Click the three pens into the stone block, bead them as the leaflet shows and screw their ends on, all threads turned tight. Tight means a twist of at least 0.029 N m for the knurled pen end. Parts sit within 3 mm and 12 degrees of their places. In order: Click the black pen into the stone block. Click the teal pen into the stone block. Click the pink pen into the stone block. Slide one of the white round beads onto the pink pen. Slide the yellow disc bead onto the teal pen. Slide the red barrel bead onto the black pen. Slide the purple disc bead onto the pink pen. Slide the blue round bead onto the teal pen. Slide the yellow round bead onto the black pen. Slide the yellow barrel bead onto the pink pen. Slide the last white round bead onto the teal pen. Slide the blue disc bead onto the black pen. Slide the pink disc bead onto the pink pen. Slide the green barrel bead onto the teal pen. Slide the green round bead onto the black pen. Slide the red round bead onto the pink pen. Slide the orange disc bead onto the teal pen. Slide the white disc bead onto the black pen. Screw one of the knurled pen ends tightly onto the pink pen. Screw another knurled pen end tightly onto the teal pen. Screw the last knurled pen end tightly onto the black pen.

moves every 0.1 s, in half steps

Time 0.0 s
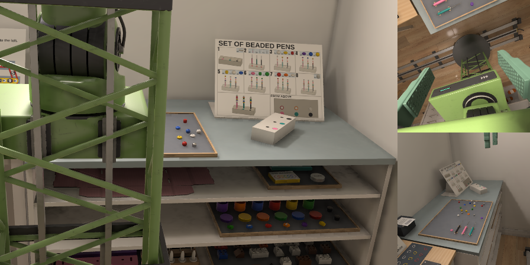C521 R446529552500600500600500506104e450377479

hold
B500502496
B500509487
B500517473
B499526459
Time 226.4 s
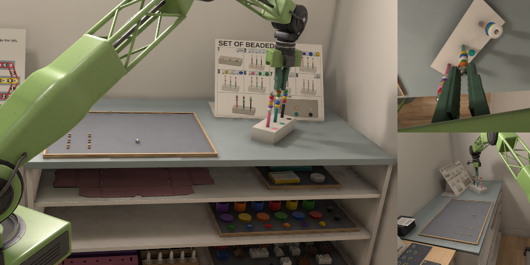C521 R577612641500600500593500536012e501518560

R500500503501584502500
R498500501503582500500
R501500502502582499500
R500500503500584500500
R500500503500584500500
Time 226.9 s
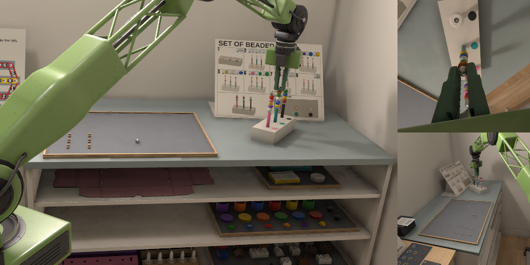C521 R577612641500600500589500454012e501518560

R501500502500582500500
R500500503500582500500
R501500502502584499500
R501500502502584499500
R501500502500582500500
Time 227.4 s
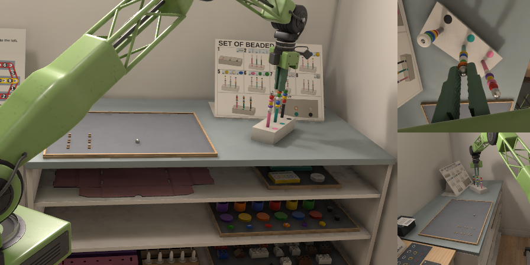C521 R577612641500600500532500405012e500518560

R503500503500582500500
R501500502502584499500
R501500502502584499500
R501500502501582502500
R501500502501582502500
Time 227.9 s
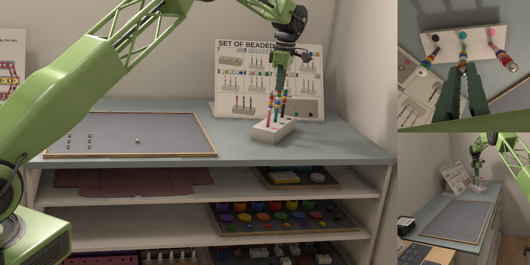C521 R577612641499600500457500410012e501518561

R503500500502584499500
R501500502500584497500
R501500502500582500500
R501500502500582500500
R502500499500584500500
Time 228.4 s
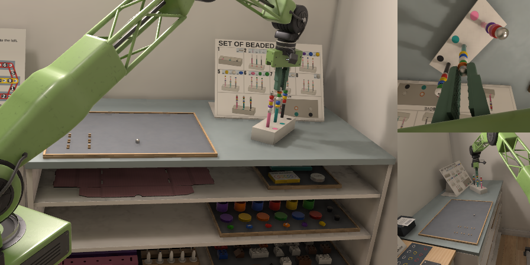C521 R577612641500600500406500465012e501518561

R500500500502584499500
R502500499502582499500
R500500500500582500500
R500500500500584500500
R500500500500574500500
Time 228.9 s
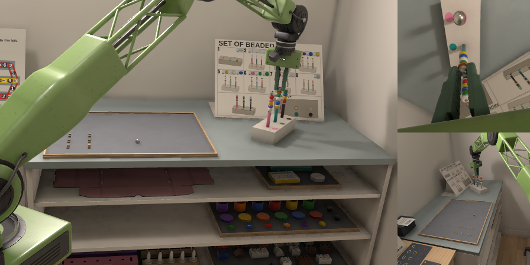C521 R577612641500600500408500540012e501518560

R500500500500542500500
hold
hold
R500500500500500500508
hold
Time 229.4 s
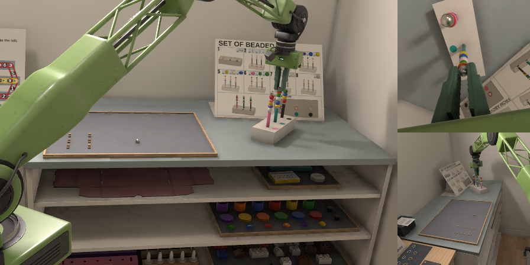C521 R577612641500600500414500551015e501518560

hold
hold
R500500500500498500500
R500500500500474500500
R500500500500442500500
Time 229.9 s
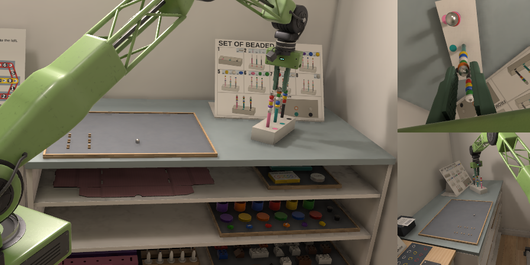C521 R577612641500600500408500539020e501518560

R500500500500422500500
R500500500500418500500
R500500500500418500500
R500500500500416500500
R500500500500416500500
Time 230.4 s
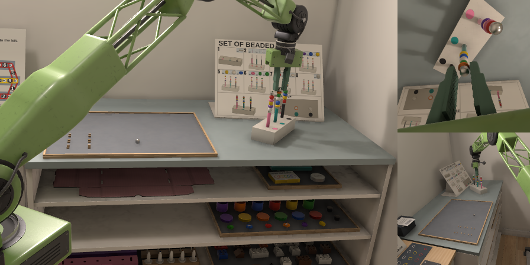C521 R577612641500600500407500464020e501518560

R500500500500418500500
R500500500500418500500
R500500500500416500500
R500500500500416500500
R500500500500418500500
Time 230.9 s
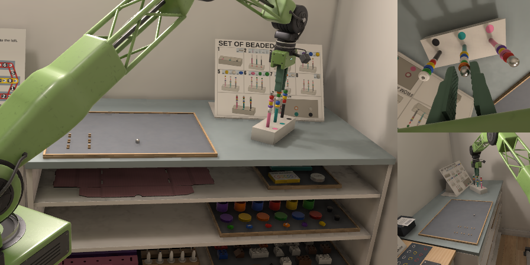C521 R577612641500600500458500409020e501518560

R500500500500418500500
R500500500500416500500
R500500500500416500500
R500500500500418500500
R500500500500418500500
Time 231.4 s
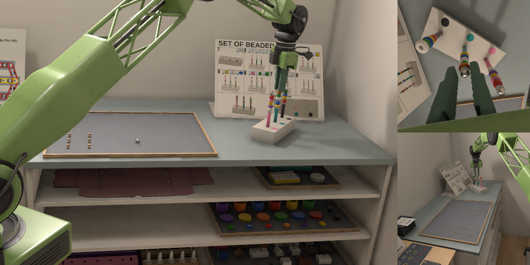C521 R577612641500600500533500405020e501518560

R500500500500416500500
R500500500500416500500
R500500500500416500500
R500500500499418498500
R500500500499418498500
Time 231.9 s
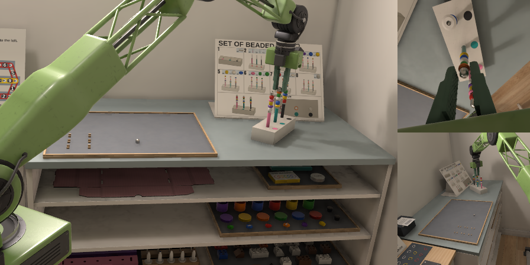C521 R577612641500600500589500455020e501518560

R500500500500416500500
R500500500500416500500
R500500500500418500500
R500500500500418500500
R502500499500416500500
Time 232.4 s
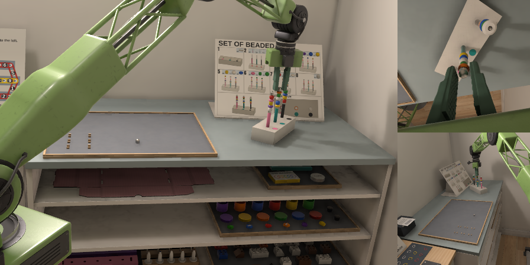C521 R577612641500600500595500530020e501518560

R500500500500416500500
R500500500500418500500
R500502500500418500500
R500500500500416500500
R500500500500416500500
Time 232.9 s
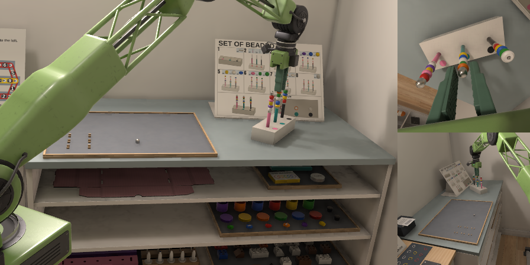C521 R577612641500600500547500588020e501518560

R500500500500418500500
R500500500500418500500
R500500500500416500500
R500500500500416500500
R500500500500416500500
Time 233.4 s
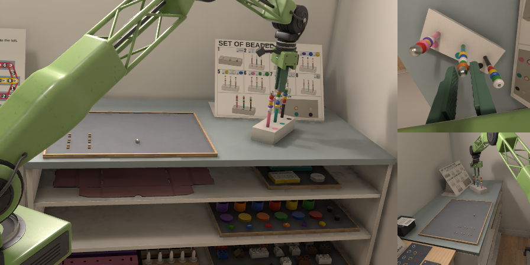C521 R577613641500600500473500596020e501518560

R500500500500420500500
R500500500500448500500
hold
hold
hold
R500500500500500500490
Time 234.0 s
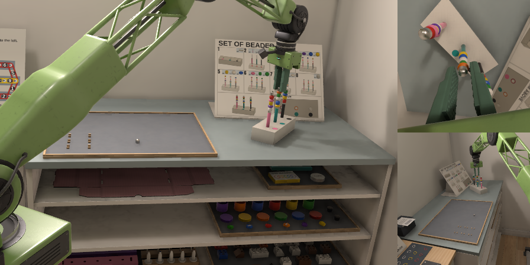C521 R577612641500600500445500583020e501518560

hold
hold
hold
R500500500500516500500
R500500500500548500497
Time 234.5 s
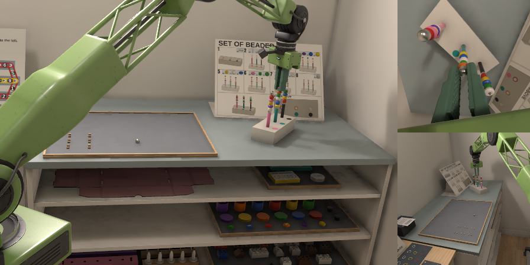C521 R577612641500600500452500588012e501518560

R500500500500572500500
R500500500500582500500
R500500500500584500500
R498500501500584500500
R498500501500582500500
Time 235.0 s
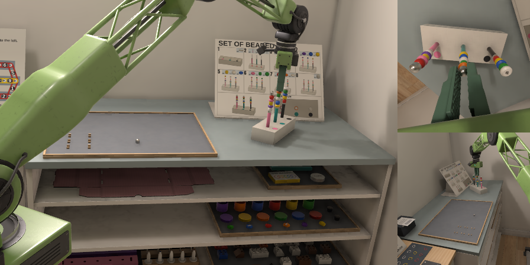C521 R577613641500600500526500597012e501518560

R498500501500582500500
R500500500500584500500
R500500503500584500500
R500500503500584500500
R500500503500582500500
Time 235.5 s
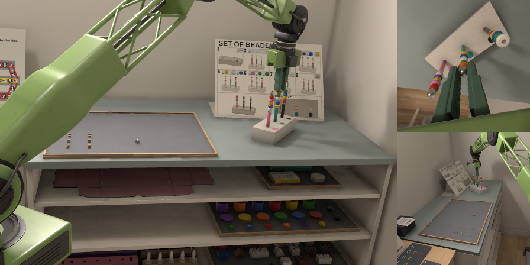C521 R577613641500600500586500551012e501518560

R498500501500582500500
R500500503500584500500
R500500503502584499500
R500500503502582499500
R500500503500582500500
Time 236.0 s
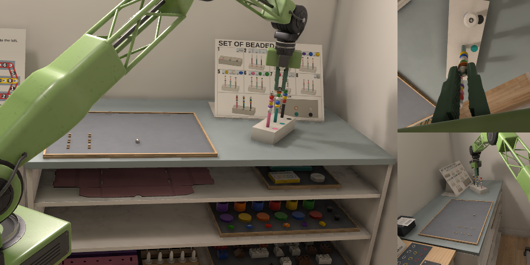C521 R577613641500600500597500478012e501518560

R501500502500584500500
R501500502500584500500
R501500502503582500500
R500500503502582499500
R501500502500584500500
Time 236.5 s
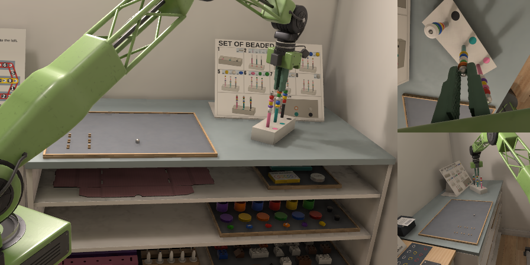C521 R577613641500600500554500416012e501518560

R500500503500584500500
R501500502500584500500
R501500502502582499500
R503500500502582499500
R501500502500584500500
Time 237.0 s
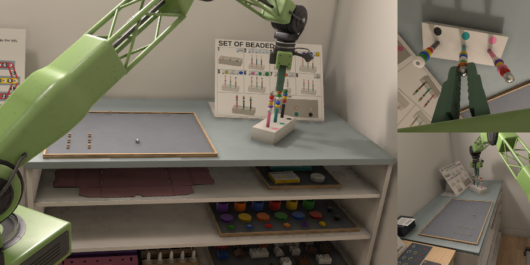C521 R577613641500600500481500402012e501518560

R501500502500584500500
R501500502502582499500
R501500502502582499500
R501500502500584500500
R503500500500584500500
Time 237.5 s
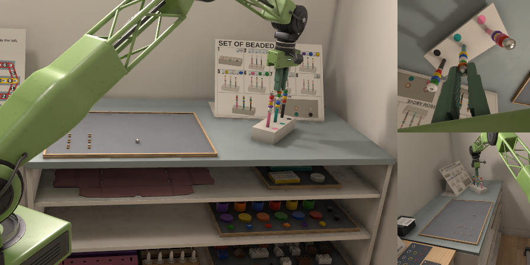C521 R577613641500600499418500443012e501518561

R502500499502584499500
R500500500502582499500
R501500502500582500500
R501500502500584500500
R500500500500584500500
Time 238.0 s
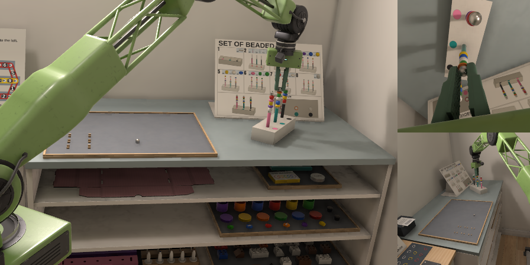C521 R577613641500600500401500517012e501518561

R500500500502582499500
R500500500500562500500
R500500500500528500500
R501500502500506500500
R500500500
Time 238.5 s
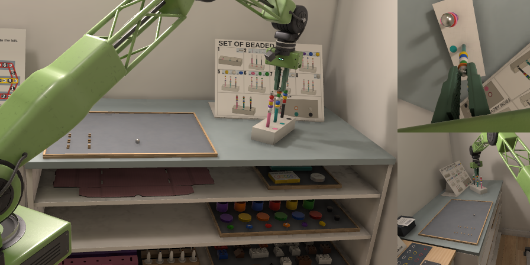C521 R577613641500600500414500550012e501518561

R500500500500500500508
hold
hold
hold
hold
R500500500500478500500
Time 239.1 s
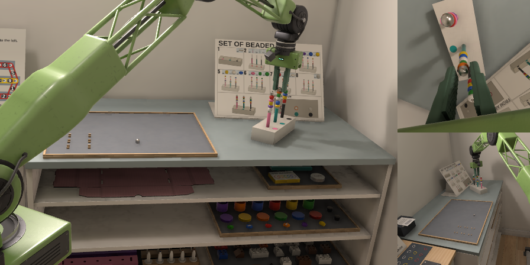C521 R577613641500600500414500550020e501518561

R500500500500446500500
R500500500500424500500
R500500500500418500500
R500500500500416500500
R500500500500416500500
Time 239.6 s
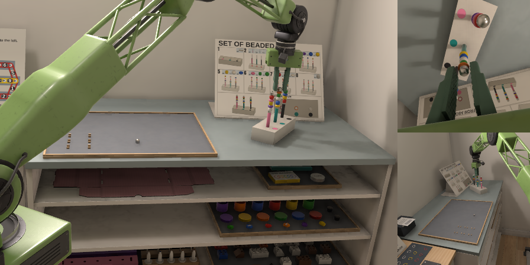C521 R577613641500600500401500488020e501518561

R500500500500416500500
R500500500500418500500
R500500500500418500500
R500500500500416500500
R500500500500416500500
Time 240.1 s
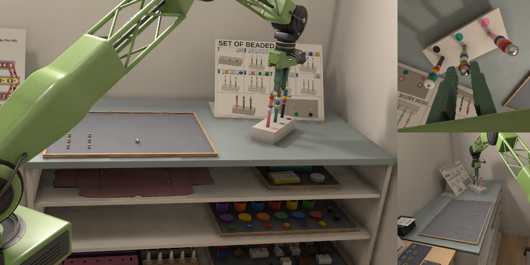C521 R577613641500600500431500428020e501518560

R500500500500418500500
R500500500500418500500
R500500500498416501500
R500500500498416501500
R500500500500418500500
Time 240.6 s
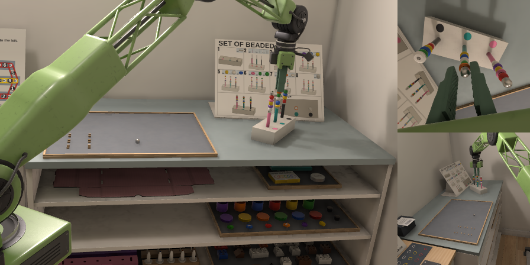C521 R577613641500600500501500400020e501518561

R500500500500418500500
R500500500500416500500
R500502500500416500500
R499498498500418500500
R500500500500418500500
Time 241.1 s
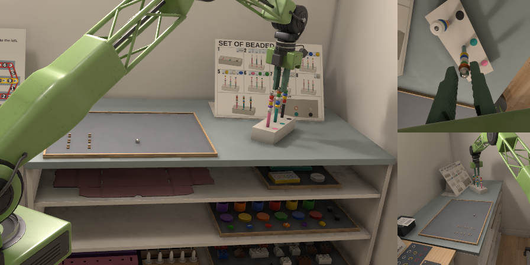C521 R577612641500600500576500435020e501518560

R500502500500416500500
R500500500500416500500
R500498500500418500500
R500500500500418500500
R500500500500416500500
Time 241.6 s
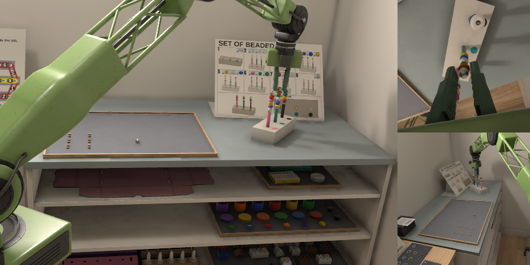C521 R577613641500600500600500505020e501518560

R500500500500416500500
R500500500500418500500
R500500500500418500500
R500500500500416500500
R500500500500416500500
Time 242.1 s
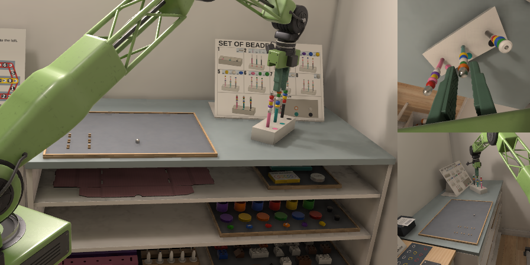C521 R577613641500600500568500574020e501518560

R500500500500418500500
R500500500500418500500
R500500500500416500500
R500500500500416500500
R500500500500418500500
